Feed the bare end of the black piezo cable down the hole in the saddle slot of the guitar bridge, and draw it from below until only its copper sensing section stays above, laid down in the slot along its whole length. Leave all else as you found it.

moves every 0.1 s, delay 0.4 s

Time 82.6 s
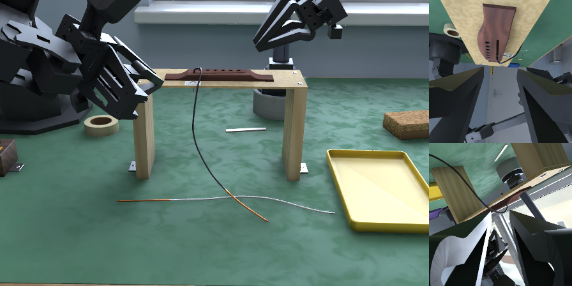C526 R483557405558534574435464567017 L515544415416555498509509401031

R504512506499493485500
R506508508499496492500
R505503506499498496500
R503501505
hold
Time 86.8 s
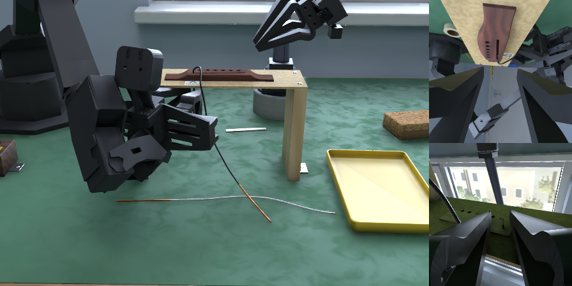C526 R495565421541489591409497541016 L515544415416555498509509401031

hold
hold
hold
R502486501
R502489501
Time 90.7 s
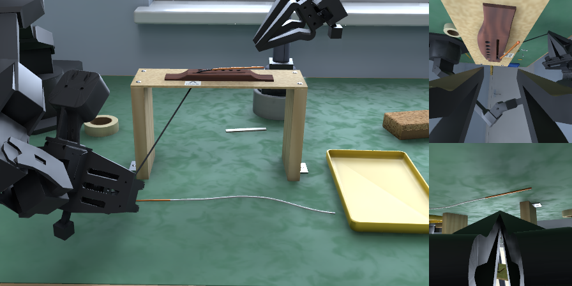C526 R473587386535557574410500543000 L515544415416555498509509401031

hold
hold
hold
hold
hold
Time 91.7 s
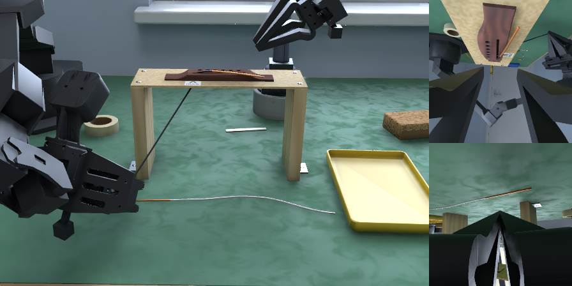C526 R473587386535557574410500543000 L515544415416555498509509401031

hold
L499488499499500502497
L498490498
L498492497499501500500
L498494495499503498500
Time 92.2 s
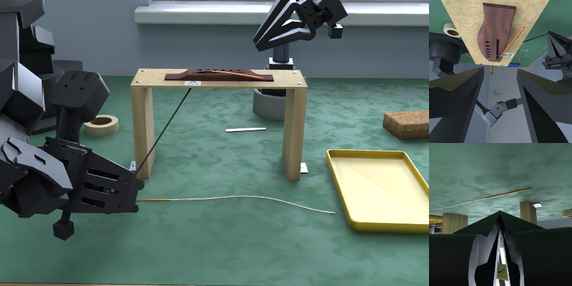C526 R473587386535557574410500543000 L515544415416555498509509401031

L500498494499506493500
L501501492499509489495
L502502492499511487500
L501503491499512485497
L502504490499512485500
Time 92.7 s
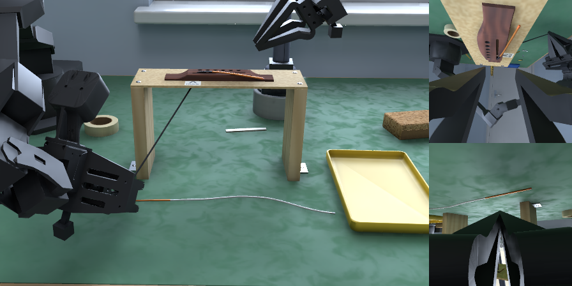C526 R473587386535557574410500543000 L515544415417556498508508401028

L502504490499511485500
L502503491499510488500
L502500492499507491500
L501497494500504495500
L500494496
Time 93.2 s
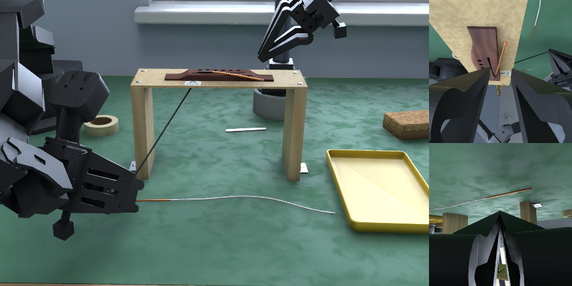C526 R473587386535557574410500543000 L516548413429570509495508400020

hold
L498491497499500501500
hold
hold
L499494499499501501500
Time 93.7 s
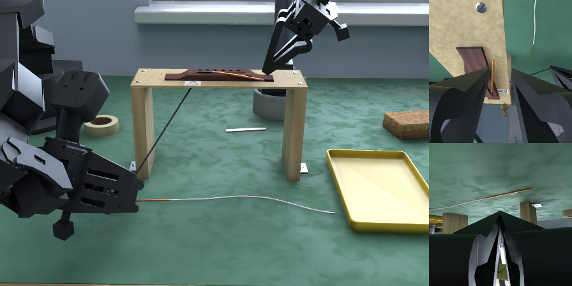C526 R473587386535557574410500543000 L517551411441579516487510401020

L499497500
L498498502
L497498504498501502500
L496499506498502502500
L495500508498502502500
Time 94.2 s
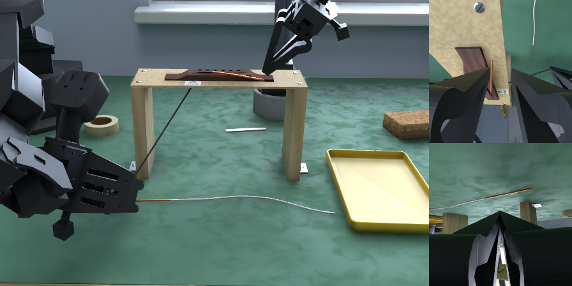C526 R473587386535557574410500543000 L517551411442580516486510401020

L494501508
L494502507500501502500
L495503506
L496503504
L497501503500500502500
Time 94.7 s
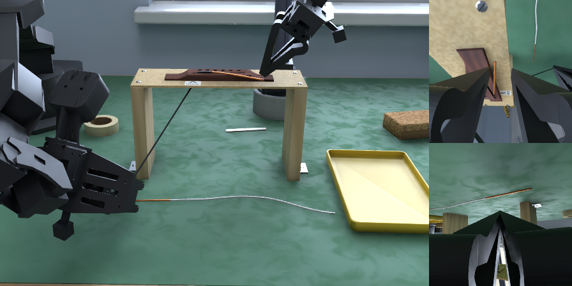C526 R473587385535557574410500543000 L517552412441579516485508402020

hold
hold
hold
L499496501500500501480
hold
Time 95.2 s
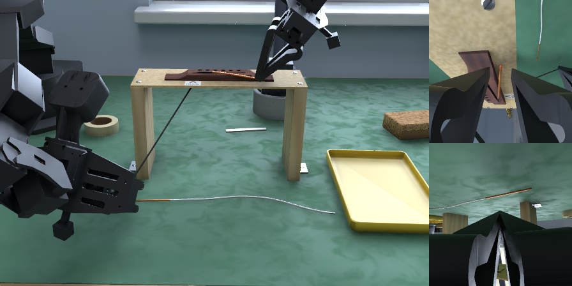C526 R473587385535557574410500543000 L515554413441579516484508402020

hold
hold
hold
hold
hold
hold
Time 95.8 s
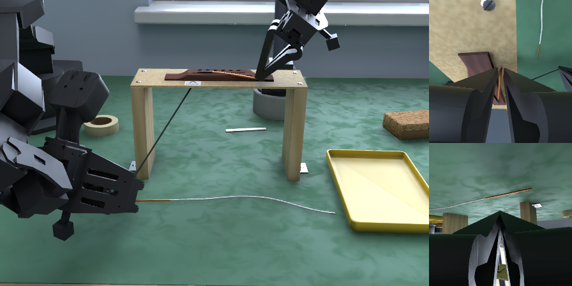C526 R473587385535557574410500543000 L515555413441579516484508402002

L499486500499500503500
L498478500498500504500
R499495497 L498473500497500505500
L498469500497499505500
R498495496 L497467502497498505500
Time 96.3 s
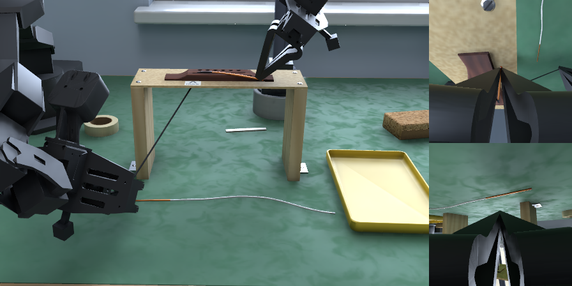C526 R473587385535557574410500543000 L515555413441579516484508402001

R498496494 L496466504498496505500
R497497493 L497468506498494504500
R497497492499500499500 L497471508498492504500
R496497492 L496472509498491504500
R496497492 L496473510498491505500
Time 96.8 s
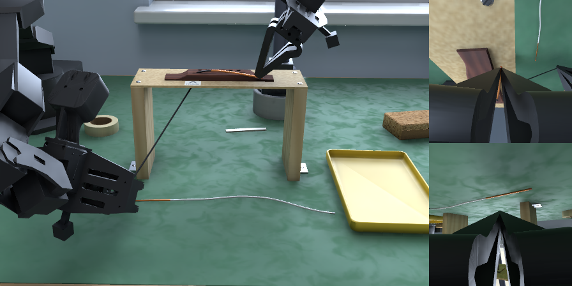C526 R473587385535557574410500543000 L515554413441579515486508401001

R496497492 L496476510498491504500
R496497492 L496476509498491504500
R496497492 L497476508498492504500
R496497492 L498476507498493504500
hold
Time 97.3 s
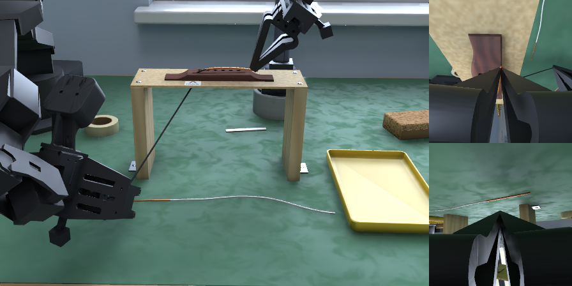C526 R472588384535557574410501543000 L513552416441580509497509400001

hold
hold
hold
L498480501
R498495495 L496485501499500504500
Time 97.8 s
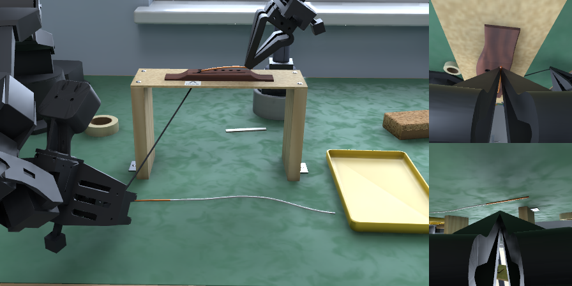C526 R472589383536557574410501543000 L512553418441581503507509401001

R497496494 L494488501
L493489500499500503500
R496497493 L491490500
R496497493 L490492500
R496497492 L491493500499500503500
R496497492 L491493500
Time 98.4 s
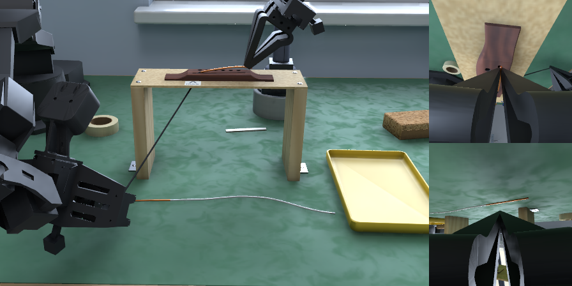C526 R471589382535557574410501543000 L512552418441581503507509401001

R496496492 L491493500
R496496492 L491493500
hold
hold
hold
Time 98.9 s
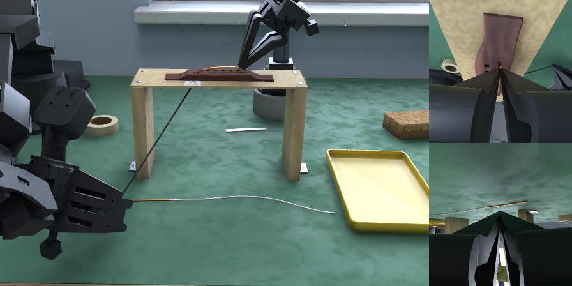C526 R471590381535557574410501543000 L510553418440580503507509401001

hold
hold
L495491500
hold
hold
L496490501499500503510
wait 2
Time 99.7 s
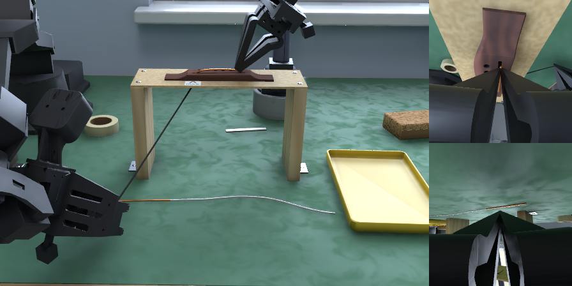C526 R470590380536557574410501543000 L509554418440580503507509401001

hold
hold
hold
hold
hold
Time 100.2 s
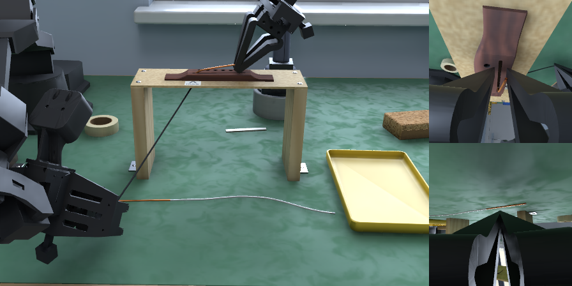C526 R470590380536557574410501543000 L508554418440580503507509401011

hold
L498483499499500504500
L499475498498500505500
L500470498
L502465498498499505500
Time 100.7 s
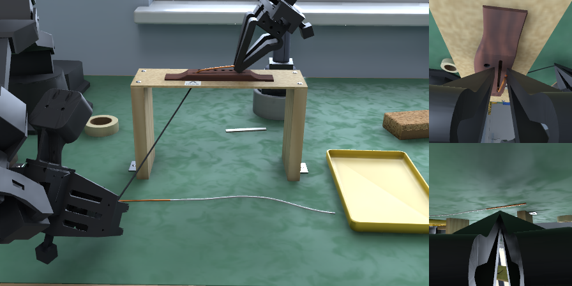C526 R470590380536557574410501543000 L508554418440580503507509401011

L502463498
L503461498
hold
hold
L501467499
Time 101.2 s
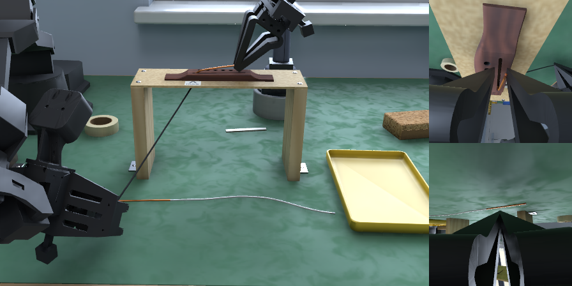C526 R470590380536557574410501543000 L508553418441580503507509401011

hold
R499493497 L501469499498500506500
R500488497497500499500 L501472500
R501483497496500499500 L501474500
R502480497 L503474501499500506500
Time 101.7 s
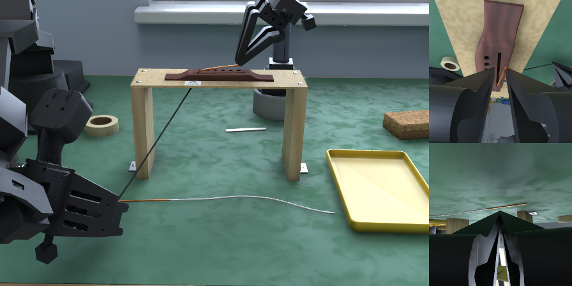C526 R470590380536557574410501543000 L509551418441581503508509401011

R503479498495499498500 L506473501500499506503
R503478499 L509471500503495506500
L509469499507489506495
L504471500514481505500
L498475501519475504494
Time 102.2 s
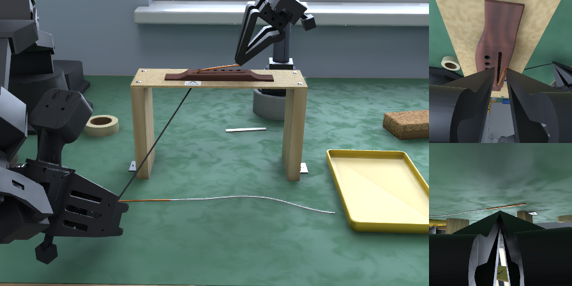C526 R470590380536557574410501543000 L509551418441580503507509401011

L494475501522471504500
L491474500523469504500
L489478499523469504500
L487484499524469503496
L485490499524469502500
